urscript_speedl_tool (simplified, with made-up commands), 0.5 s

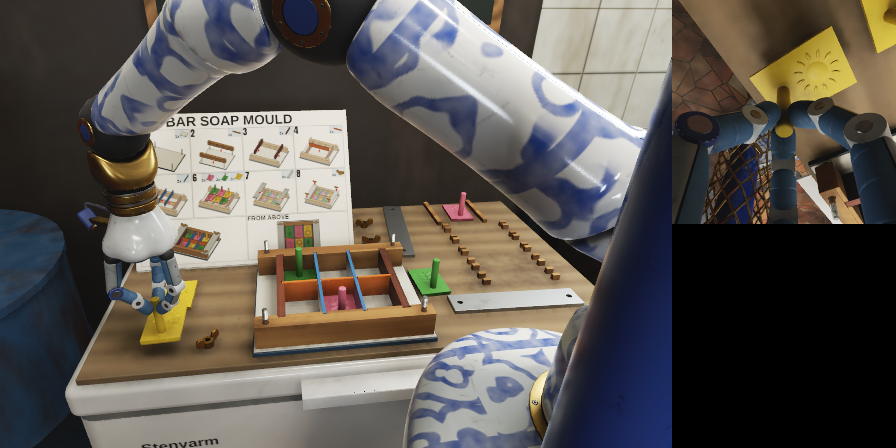R -251 385 500, 0 100 0, 79 0 61, 6, tips 0 -11 145, 10 6 146, -10 5 145. Base. Camera 1336, 0 46 89, 100 -1 0

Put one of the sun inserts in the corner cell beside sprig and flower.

speedl(in_tool([-0.051, 0.170, -0.063, 0.00, 0.00, 0.00]), a=5)
rq_move(242)
set_thumb([0.000, 0.005, -0.004])
set_index([-0.004, -0.002, -0.004])
set_middle([0.004, -0.002, -0.006])
set_base([0.000, 0.000, 0.000])
